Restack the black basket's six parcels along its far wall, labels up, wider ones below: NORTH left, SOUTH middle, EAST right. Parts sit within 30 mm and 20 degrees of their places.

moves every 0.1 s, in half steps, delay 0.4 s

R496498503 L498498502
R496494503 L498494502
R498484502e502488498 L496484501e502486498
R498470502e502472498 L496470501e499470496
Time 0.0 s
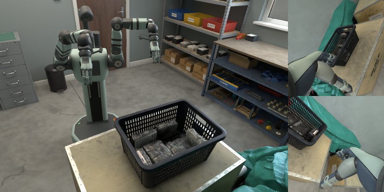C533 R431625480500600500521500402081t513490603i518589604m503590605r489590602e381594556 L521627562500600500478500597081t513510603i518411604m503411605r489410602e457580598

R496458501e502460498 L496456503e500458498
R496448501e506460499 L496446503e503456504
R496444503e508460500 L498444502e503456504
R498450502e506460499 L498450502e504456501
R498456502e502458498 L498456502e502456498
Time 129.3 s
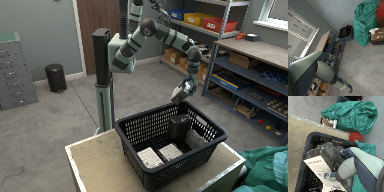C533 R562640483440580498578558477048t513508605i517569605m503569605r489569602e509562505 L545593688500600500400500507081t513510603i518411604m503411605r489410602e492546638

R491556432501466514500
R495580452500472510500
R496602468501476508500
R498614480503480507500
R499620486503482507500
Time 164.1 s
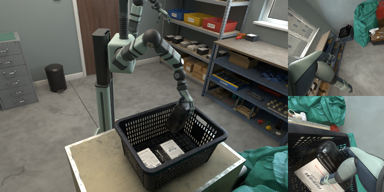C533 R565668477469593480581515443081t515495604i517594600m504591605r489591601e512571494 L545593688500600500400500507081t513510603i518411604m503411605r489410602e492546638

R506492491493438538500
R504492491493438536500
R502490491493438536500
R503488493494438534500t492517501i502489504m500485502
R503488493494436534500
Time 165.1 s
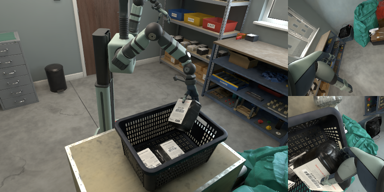C533 R569658472470562428568567530081t513495604i518594600m504591605r490591601e515566505 L545593688500600500400500507081t513510603i518411604m503411605r489410602e492546638

R495504487497434527500
R495518487499434525500
R495534487498436523500
R493548487497440517500
R492560491494450511500t497516501i501490503m499484501r500489503
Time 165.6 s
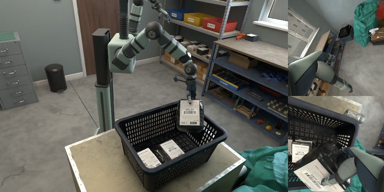C533 R571657468501556417522581555081t512495604i518594600m504591605r490592601e514565507 L545593688500600500400500507081t513510603i518411604m503411605r489410602e492546638

R491566496489462506500
R492564501484478499500
R495554505482492491500t499516501e530534498
R495538507484498491500e522528500
R494522503489500494500e517520503
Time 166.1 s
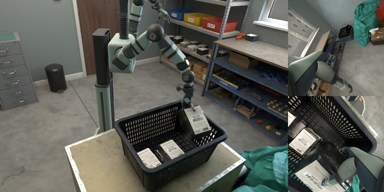C533 R571668464533559426477581554081t510495604i518594601m504591605r490592601e517569505 L545593688500600500400500507081t513510603i518411604m503411605r489410602e492546638

R496506503e511510506
Re505502505
hold
Rt498516501i500489503r500488503
hold
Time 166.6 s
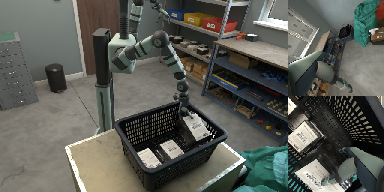C533 R571681464542549424474587542081t512495604i518594600m503591605r489592601e524576505 L545593688500600500400500507081t513510603i518411604m503411605r489410602e492546638

R496494503497500496500
R496506503497498496500
R498526502500494498500
R500544502500492498500
R498552502
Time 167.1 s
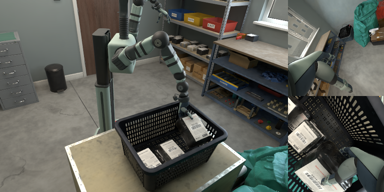C533 R571681465542549424475587542081t513495604i517594600m503591605r489592601e524577505 L545593688500600500400500507081t513510603i518411604m503411605r489410602e492546638

R497554505498498498500
R497554505
R499552504
R498550502i502490504r501487503
R496544503
